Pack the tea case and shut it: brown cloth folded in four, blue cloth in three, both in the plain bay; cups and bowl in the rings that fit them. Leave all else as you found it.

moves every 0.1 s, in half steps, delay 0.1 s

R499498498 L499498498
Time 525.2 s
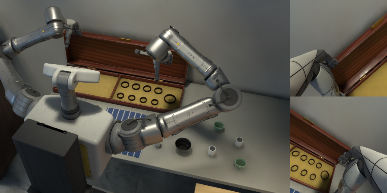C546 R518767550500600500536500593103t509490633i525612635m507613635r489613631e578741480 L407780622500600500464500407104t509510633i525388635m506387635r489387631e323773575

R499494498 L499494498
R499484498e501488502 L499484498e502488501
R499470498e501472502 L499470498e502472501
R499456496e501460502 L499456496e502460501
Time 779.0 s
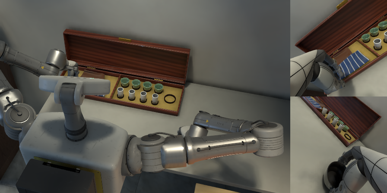C546 R546836496499600500489500599065t512510634i526592636m507592635r489544563e601732425 L411805571498600491477491403009t517462635i524437635m506437636r489436632e336707515

R499496498t501515499r500501498
R499482498t501515499
R498468501t501515499r500502499
R497456505t500515499
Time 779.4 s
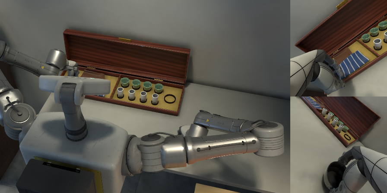C546 R546834496499600500489500599065t512510634i526592636m507592635r489545561e601731424 L411806571498600491477491403009t517462635i524437635m506437636r489436632e336707515

R495450512t500515499
R494446529500504500500t500515499
R493450546500506500500t500515499
R492466557500506500500t500515499
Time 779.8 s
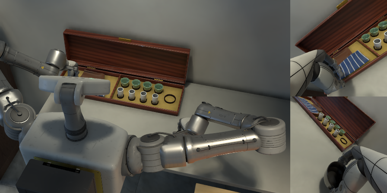C546 R546823502500600500491500600065t512510634i526592636m507592635r489547561e600725425 L411805571498600491477491403009t517462635i524437635m506437636r489436632e336707515

R490480559500508500500t500515499
R490492559502508499500t500515499
R491496561502508499500t500515499
R491498561502508499500t500515499
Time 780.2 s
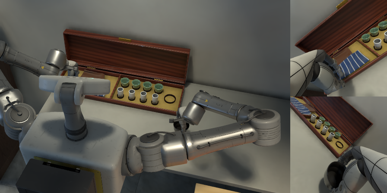C546 R544821514500600500496500600065t512510634i526592636m507592635r489547561e599726433 L411806571498600491477491403009t517462635i524437635m506437636r489436632e336707515

R489498564500510500500t500515499e484512561
R489498564500510500500t500515499e479510564
R490496565502508499500t500515499e478516561
R490496565502508499500t500515499e478516559
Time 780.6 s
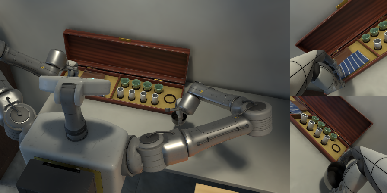C546 R542821528499600499503501600065t512510634i526592636m507592635r489547561e596729445 L411806571498600491477491403009t517462635i524437635m506437636r489436632e336707515

R491496567502508499500t500515499e476514559
R491498567502510499500t500515499e474518560
R491498567502510499500t500515499
R491498567502508499500t500515499
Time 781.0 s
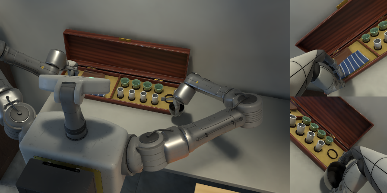C546 R540821544499600500510500599065t512510634i526592636m507592635r489547561e590732459 L411805571498600491477491403009t517462635i524437635m506437636r489436632e336707516

R490498565502508499500t500515499
R490498565502510499500t500515499
R490498565502510499500t500515499
R490500565502508499500t500515499
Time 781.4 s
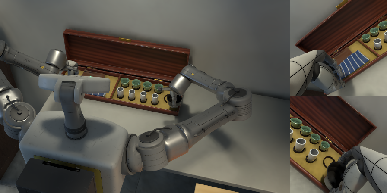C546 R538821559499600500517500599065t512510634i526592636m507592635r489547561e583735470 L411806571498600491477491403009t517462635i524437635m506437636r489436632e336707516

R490500565502508499500t500515499
R492504565502508499500t500515499
R491510563502506499500t500515499
R493520546502504499500t500515499
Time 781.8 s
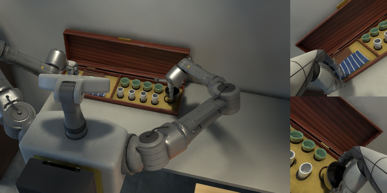C546 R536822572499600500522500598065t512510634i526592636m507592635r489547561e577738478 L411806571498600491477491403009t517462635i524437635m506437636r489436632e336707516

R497526526t500515499
R500528508t500515499
R502524499t500515499
R499514498t500515499
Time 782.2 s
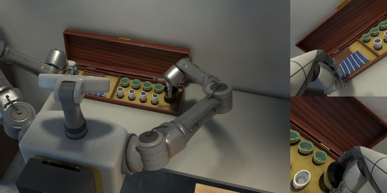C546 R536829578500600500523500597065t512510634i526592636m507592635r489547561e572744483 L411806571498600491477491403009t517462635i524437635m506437636r489436632e336707516

Rt500515499
Rt500515499
Rt500515499
Rt500515499
Rt500515499
R501496496t500515499
R503496495t500515499
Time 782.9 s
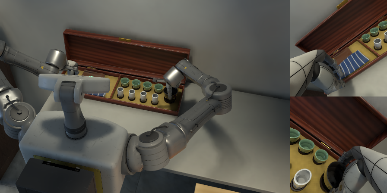C546 R535829578500600500523500597065t512510634i526592636m507592635r489547561e571744483 L411806571498600491477491403009t517462635i524437635m506437636r489436632e336707516

Rt500515499
Rt500515499
Rt500515499
Rt500515499
R499500498t500515499
R497504497t500515499
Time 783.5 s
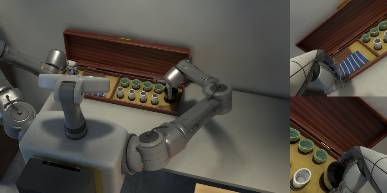C546 R536829577500600500523500597065t512510634i526592636m507592635r489547561e572744483 L411806571498600491477491403009t517462635i524437635m506437636r489436632e336707516

R497510497t500515499
R498514499t500515499
R499514498t500515499
R499514498t500515499
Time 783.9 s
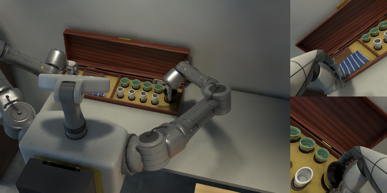C546 R535832578500600500523500597065t512510634i526592636m507592635r489547561e571746483 L411806571498600491477491403009t517462635i524437635m506437636r489436632e336707516

R499512498t500515499
R499508496t500515499
R501504496t500515499
Rt500515499
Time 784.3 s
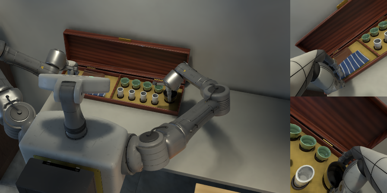C546 R535834578500600501523500597065t512510634i526592636m507592635r489547561e570747484 L411805571498600491477491403009t517462635i524437635m506437636r489436632e336707516

Rt500515499
Rt500515499
Rt500515499
Rt500515499
Rt500515499
Rt500508500i500496500m500496500 L506494498502500499500t499503500i500497500m500497500r500497500
Rt500501500i500499500m500499500 L513486500504500499500t499507500i500494500m500494500r500493500
Rt500499500i500501500m500501500 L521476502506500498500t498510500i500490501m500490500r500490500
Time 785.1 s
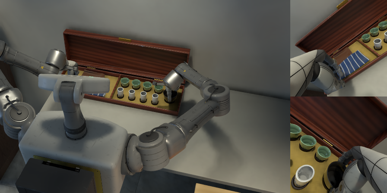C546 R535834578500600501523500597065t512510634i526592636m507592635r489547561e570747484 L411805571498600492477492403010t516462635i524436635m506436636r489436632e336707516

L531468506508500498500i500492501
Rt500499500i500501500m500501500 L536464508510500499500i500495500
Rt500499500i500501500m500501500 L538462510510500499500
R499498498t499495500i500505500m500505500 L540462509510500497500
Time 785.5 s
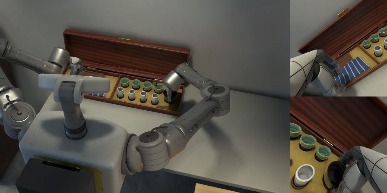C546 R535835577500600500523500597068t512508634i526593636m507593635r489547561e570747483 L417800573499600497477497403029t515471635i524427636m506427636r488426632e338706517

Rt499492500i500508500m500508500r500498505 L541464511512500497500
Rt498490500i500510500m500510500r500497507 L539466513512500497500e530492516
Rr500497507 L540468515510500497500
R499490498r500499506 L542470515512502499500
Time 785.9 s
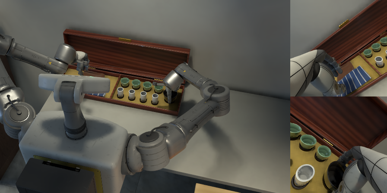C546 R535835578500600500523500597087t510499634i526602636m507602635r489544566e570747484 L426791577502600506477506403029t515472635i525426635m506426636r488426632e345703520

R501478496 L542472515512500499500
R499464496r500500503 L542474517512500497500
R499454496t500501500 L545472518513500496500
R500446492 L545474518513500496500
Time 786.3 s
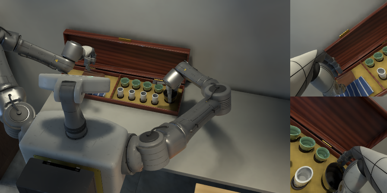C546 R535831577500600501523500597091t510497634i526604636m507604635r489544570e571745483 L434786581503599513477513404029t515472635i525426635m506426636r488426632e349703522

R502444479 L545474520513500496500e539500518
R502448464 L546474522513500496500
R504456455498502501500 L546474522513500496500
R508462450 L545476524514500498500
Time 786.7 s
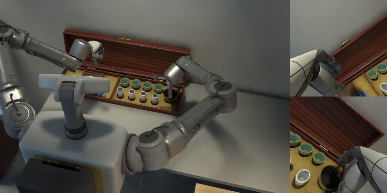C546 R536820574500600501523499597090t510498634i526604636m507604635r489543571e575738480 L444781586505597522477523405029t515472635i525426635m506426636r488426632e356703526

R512468449500504500500 L543480527512500499500
R517474445500504500500 L543484527513500496500
R521478444498504499500 L541486527513500496500
R522478441498504501500 L538488531513500496500e538514516
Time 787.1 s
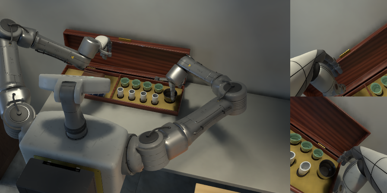C546 R538814563500600501525499597090t510498634i526604636m507604635r489543571e582732472 L454777592507595531478532408029t515472635i525426635m506426636r488426632e364705529

R522480439498504501500 L536490531513500496500e540516515
R524484439 L534494532513500496500e538522516
R522486441498502501500 L531498535513500496500e534528515
R521486444500504500500 L528500540512500497500e534532515
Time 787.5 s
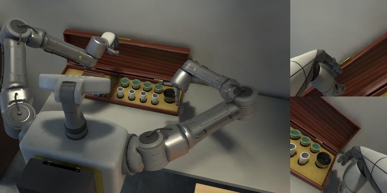C546 R544809549500600501528499596090t510498634i526604636m507604635r489543571e590727459 L463775601509591541479542412029t515472635i525426635m506426636r488426632e373709533

R521488444 L526502540512500497500e536534515
R523488443498502499500 L527502542513500496500e535532513
R522488441498502501500 L526506545513500496500e537536512
R520490446498502501500 L523506541512500497500e534536511
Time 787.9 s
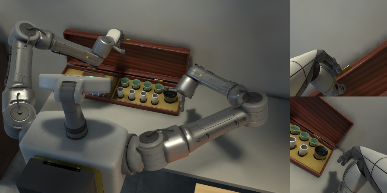C546 R549807539500600501530499595090t510498634i526604636m507604635r489543571e593724451 L469775609511588547480548415029t515472635i525426635m506426636r488426632e378713535

R518494453498502501500 L519506536510500497500e532534509
R513496461 L511506532510500497500e525532507
R510496470500502500500 L509504522e520522505
R505496482 L504502513504500499500
